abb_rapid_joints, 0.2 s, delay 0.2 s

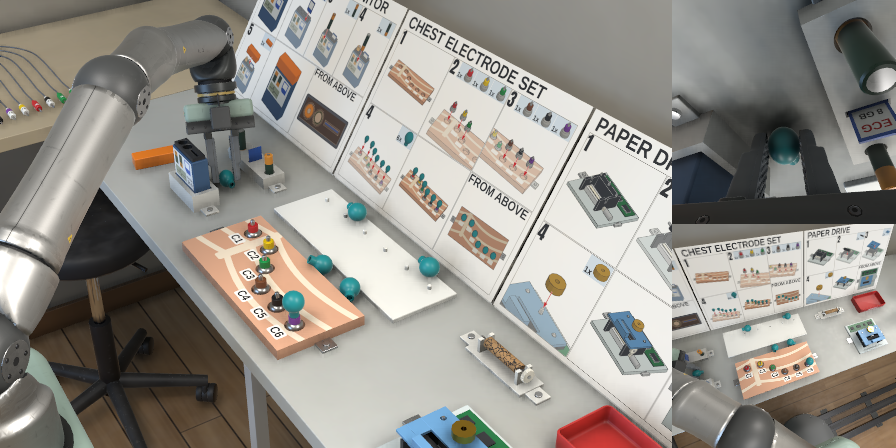R joints -39 60 9 48 -18 96 -24, 525 387 860, -14 -40 -91, 95 -32 0, 24. Torso joints 423. Camera -43 -967 1707, 42 73 -55, 86 -51 -2
MoveAbsJ [-39.1,59.7,9.1,47.8,-18.4,95.7,-24.3], vmax, fine, tool0;
g_MoveTo 24.4;
Set_torso [422.8];

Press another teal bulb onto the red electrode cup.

MoveAbsJ [-32.4,47.9,13.5,63.0,-14.5,82.9,-30.0], vmax, fine, tool0;
g_MoveTo 21.7;
